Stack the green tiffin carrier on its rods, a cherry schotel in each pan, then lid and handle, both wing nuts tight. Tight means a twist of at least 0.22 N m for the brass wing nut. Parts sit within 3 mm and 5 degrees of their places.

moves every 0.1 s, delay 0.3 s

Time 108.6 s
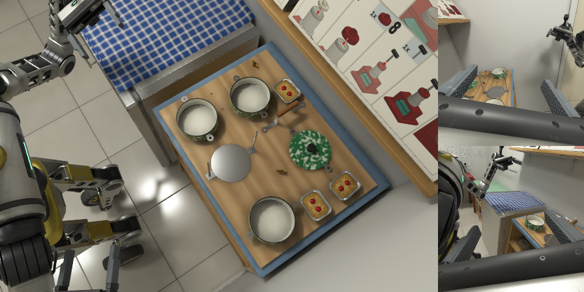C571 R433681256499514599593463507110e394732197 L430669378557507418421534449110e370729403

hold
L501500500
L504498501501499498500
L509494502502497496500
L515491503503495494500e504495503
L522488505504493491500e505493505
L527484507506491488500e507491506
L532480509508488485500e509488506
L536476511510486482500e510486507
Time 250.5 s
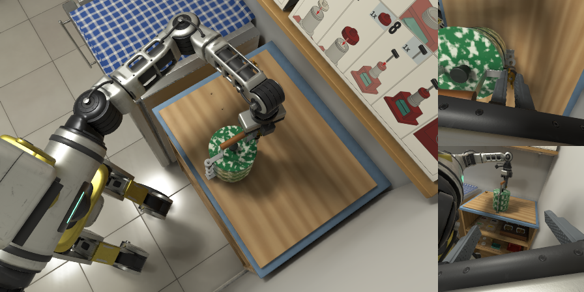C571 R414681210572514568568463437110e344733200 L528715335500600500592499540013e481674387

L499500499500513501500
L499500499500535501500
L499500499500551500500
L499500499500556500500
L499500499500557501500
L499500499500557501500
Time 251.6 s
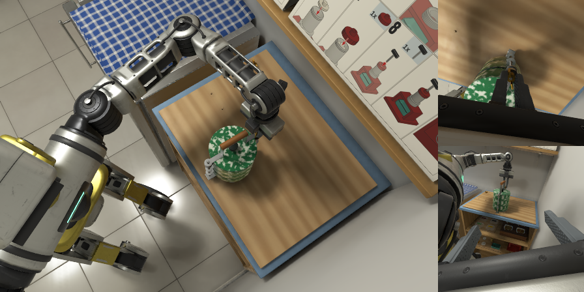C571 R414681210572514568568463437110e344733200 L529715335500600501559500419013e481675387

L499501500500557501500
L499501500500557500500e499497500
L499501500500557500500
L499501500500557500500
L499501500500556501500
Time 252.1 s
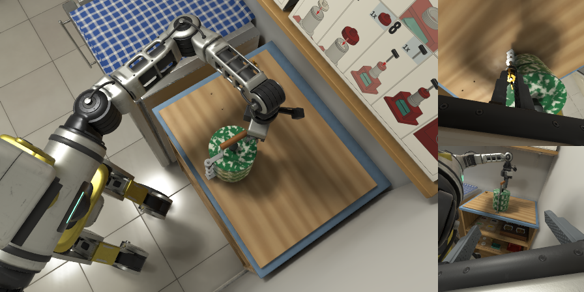C571 R414681210572514568568463437110e344732201 L529715335500600500460500409013e481676387

L499501500501556501500
L499501500501556500500
L499501500500557500500
L499501500500557501500
L500501500500556501500e500499500
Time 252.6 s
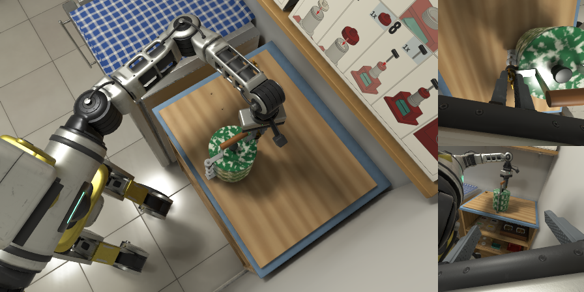C571 R414681210572514568568463437110e344733200 L529715335500600501401500488013e481675387

L500501500500556501500
L500501500500556500500
L500501500500557500500
L500501500500557501500
L500501500500556501500
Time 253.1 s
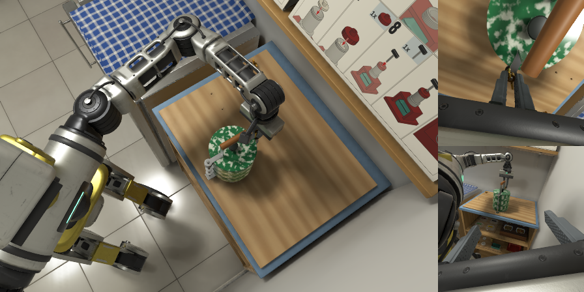C571 R413681210572514568568463437110e344732200 L528715335500600500440500580013e481676387

L500501500500556500500e500497499
L500501500500557500500
L500501500500544500500
L500501500500522500500
hold
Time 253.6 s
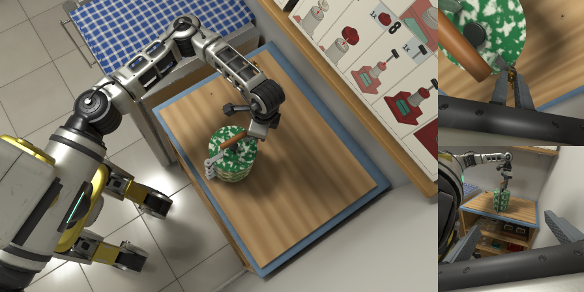C571 R413681211572515568568463437110e344733200 L528715335500600500538500593013e481676387

hold
L500501499500500500528
hold
hold
hold
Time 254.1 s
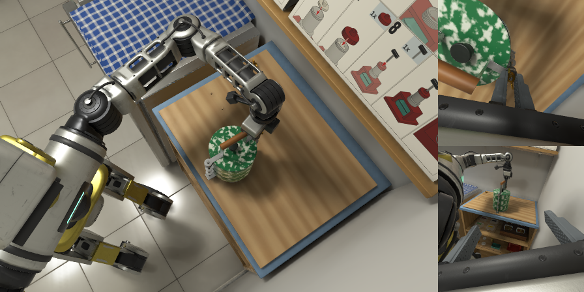C571 R414681210572514568568463437110e344733200 L528715335500600500564500577013e481676387

L500499500500496500500
L500499500500476500500
L500500500500456500500
L500500501500446500500
L500500501500444500500
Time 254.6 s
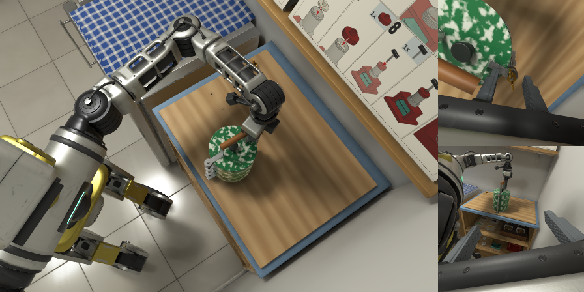C571 R414681210572514568568463437110e344733200 L528715335500600500559500581041e481676387

L500500500500443500500
L500500500500443500500e500498500
L500500500500444500500
L500500500500444499500
L500500500500444500500
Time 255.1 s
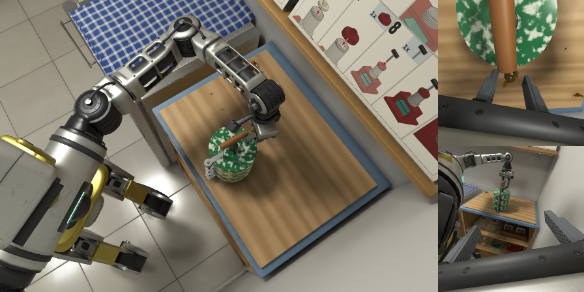C571 R414681210572514568568463437110e344733200 L528715335500600500464500593041e481677387

L500500500500444500500e500496499
L500500500500444500500
L500500500500444499500
L500500500500443500500
L500500500500443500500
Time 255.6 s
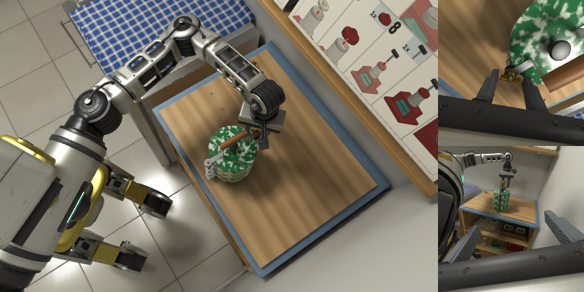C571 R414681211572515568568463437110e344733200 L528716335500600501401500517041e481676387

L500500500500444500500
L500500500500444500500
L500500500500444500500
L500500500500444500500e500498500
L500500500500444500500
